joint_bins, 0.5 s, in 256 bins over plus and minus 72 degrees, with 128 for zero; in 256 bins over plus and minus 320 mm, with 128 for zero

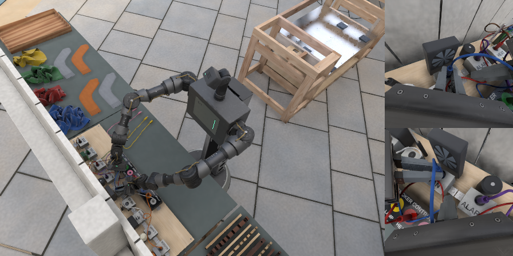R joints 88 17 -125 63 -22 10 -81, 718 -116 62, 37 43 -83, 76 -65 0, 0. L joints 80 1 -123 54 -6 -11 -69, 752 -50 71, 65 -50 -57, -61 -79 0, 12. Torso joints 775. Base. Camera 923 640 1745, -41 -38 -83, -77 63 9

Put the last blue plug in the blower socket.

129 129 128 131 128 126 128 1 131 131 129 136 129 123 128 1 128 128 128 128
